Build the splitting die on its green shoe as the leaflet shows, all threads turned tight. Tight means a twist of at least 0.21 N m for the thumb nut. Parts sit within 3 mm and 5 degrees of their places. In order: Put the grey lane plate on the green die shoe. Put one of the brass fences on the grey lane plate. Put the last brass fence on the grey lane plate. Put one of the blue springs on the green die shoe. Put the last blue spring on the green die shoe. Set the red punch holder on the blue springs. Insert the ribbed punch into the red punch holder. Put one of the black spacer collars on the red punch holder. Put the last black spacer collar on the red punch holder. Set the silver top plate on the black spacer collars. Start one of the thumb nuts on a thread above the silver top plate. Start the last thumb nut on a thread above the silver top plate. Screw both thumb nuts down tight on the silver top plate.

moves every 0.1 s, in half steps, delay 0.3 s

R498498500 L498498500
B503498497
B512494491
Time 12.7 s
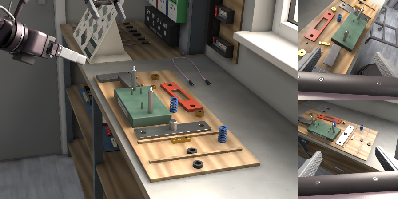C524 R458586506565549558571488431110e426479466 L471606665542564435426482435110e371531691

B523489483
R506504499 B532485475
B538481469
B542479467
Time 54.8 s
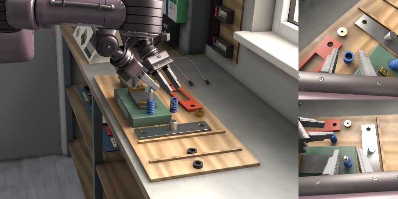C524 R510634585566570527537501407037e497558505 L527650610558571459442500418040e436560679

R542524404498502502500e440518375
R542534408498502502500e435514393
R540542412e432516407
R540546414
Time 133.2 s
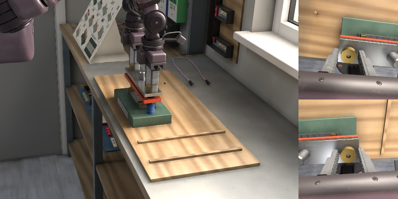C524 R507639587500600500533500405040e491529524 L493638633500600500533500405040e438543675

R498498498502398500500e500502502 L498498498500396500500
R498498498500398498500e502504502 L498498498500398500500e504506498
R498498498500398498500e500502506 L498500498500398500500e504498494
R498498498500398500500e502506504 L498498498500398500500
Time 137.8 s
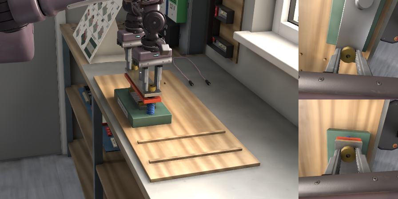C524 R507639587500600500411500454029e496543518 L493639632500600500411500455029e439534671

R498498496500560500500 L498498500500560500500
hold
hold
hold
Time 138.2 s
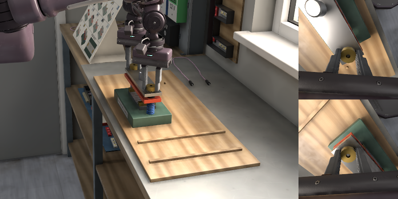C524 R507639587500600500407500538029e496544518 L493639632500600499408500538029e439532670

hold
R498498498500492500500e498492506 L498498498500492500500
R498498498500456500500e496484510 L498498498500456500500
R498498500500418500500 L498498498500418500500
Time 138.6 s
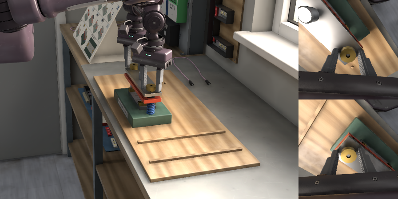C524 R507639587500600500411500546040e496545518 L493639632500600499411500546040e439531669

R496498500500402500500 L498498500500402498500
R498498500500398500500e493476512 L498500500500398500500
R498498500500396500500 L498500498500398500500
R498498498500396500500e491474514 L498498498500398500500
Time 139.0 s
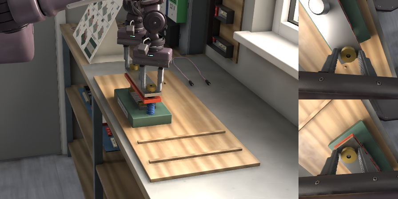C524 R507639587500600500401500516040e496542519 L493638632500600499401500515040e439533671

R496500496500398500500 L498498498500398500500
R498498498502398500500e489476516 L498498498500396500500
R498498498502398500500 L498498498502396500500
R498498498500398498500 L498498498502398500500e504516502
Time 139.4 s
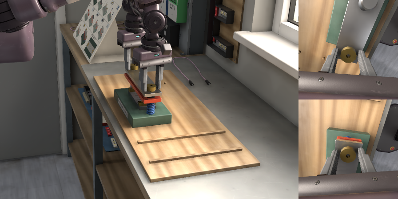C524 R507639587500600499414499449040e494536521 L493639632500600499414500450040e438539674

R498498498500398498500 L498498498500398500500
R498498498500398500500e496492510 L498500500500398500500e504500496
R498500498500398500500e502506502 L498500500500398500500
R500500498500398500500e502506502 L498498496500398500500e504496494
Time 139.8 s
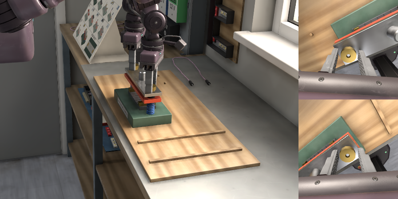C524 R507639587500600500484500401040e491530523 L493638632500600500484500401040e438543675

R500498498500398500500e500504502 L498498498500398500500e506494494
R498496498500398500500e502504502 L498496498502398500500
R498498498500398500500 L496498498502396500500e506500494
R498500498500396500500e502504502 L498500498500396500500e504498496
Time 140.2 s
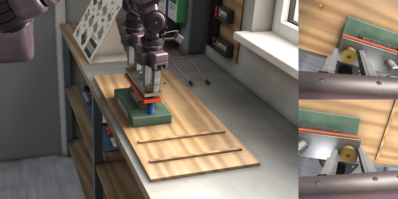C524 R507639587500600500559500419040e491529524 L493639633500600500559500419040e438543675

R498498500502396500500 L498498498500398500500e504504498
R498500498500398500500e502504502 L498500498500398500500e504500496
R498498498500398500500e504510500 L498500498500398500500
R498500498500398500500 L498498498500398500500e504502496
